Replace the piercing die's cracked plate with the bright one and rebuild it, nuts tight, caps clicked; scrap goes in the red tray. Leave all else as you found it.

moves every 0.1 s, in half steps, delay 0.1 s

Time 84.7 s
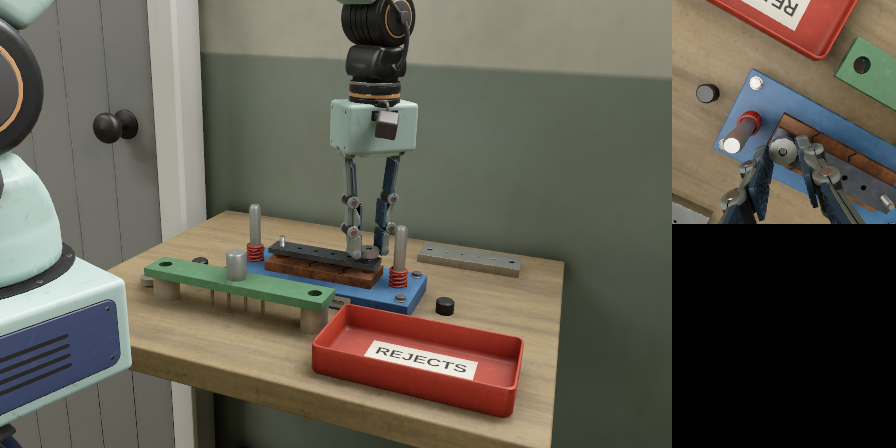C518 R512571437500600500418500443027e467440393

R497500497500392500500
R499500496500392500500
R499500498498392501500e525504474
R499500498498392501500
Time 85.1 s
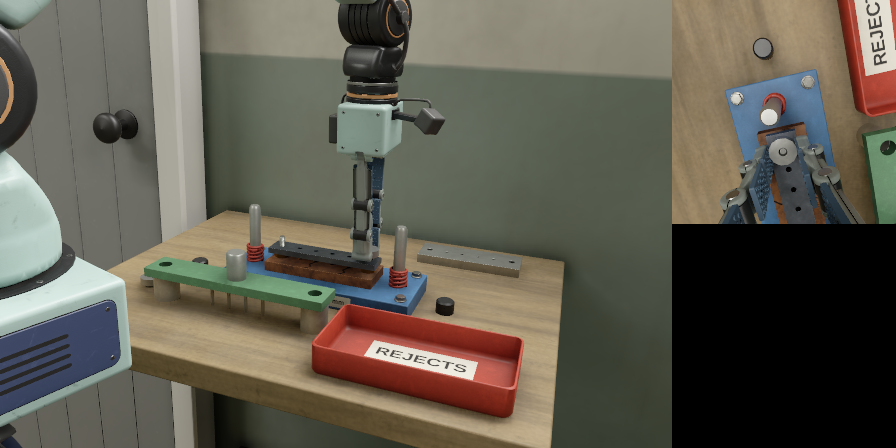C518 R512571436500600500488500401027e471440387

R501500498498392501500
R501500498498400501500
R500500500498438501500
R501500502498486501512
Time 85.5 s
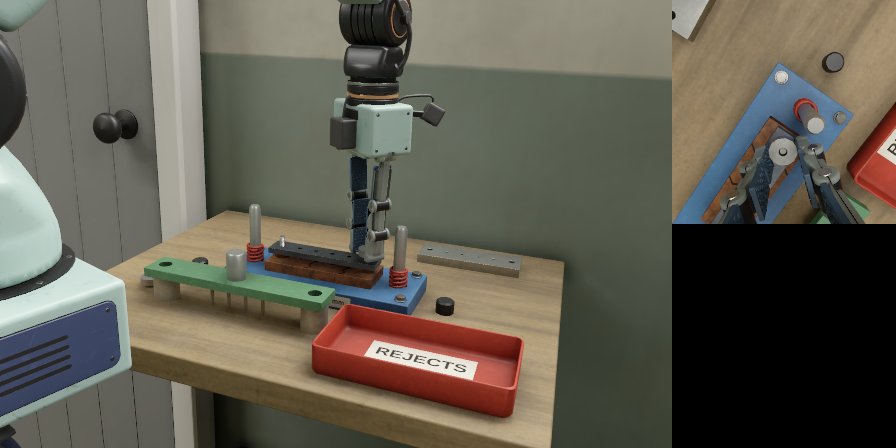C518 R512571435500600500559500419027e475440383

R499500502500542500500
R499500502500588500500
R499500502500606500500
R501500502500608500500
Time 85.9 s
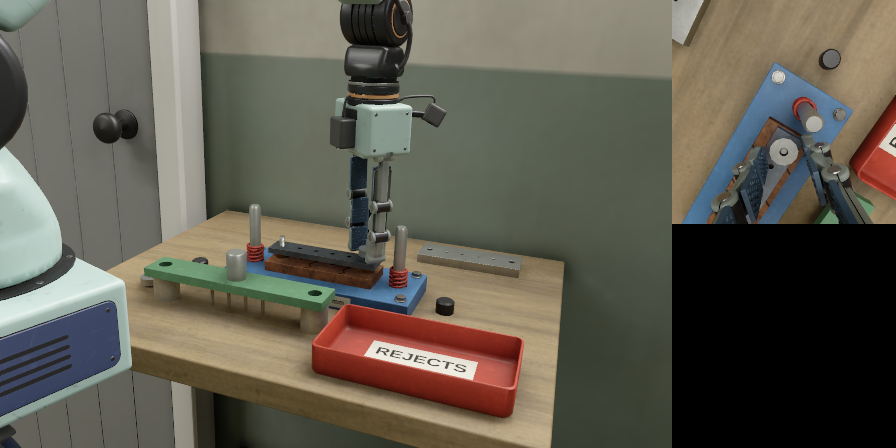C518 R512571436500600500523500403039e472440387

R501500502500610500500
R501500504499610498500e483498520
R501500504499608498500
R502500501502610499500
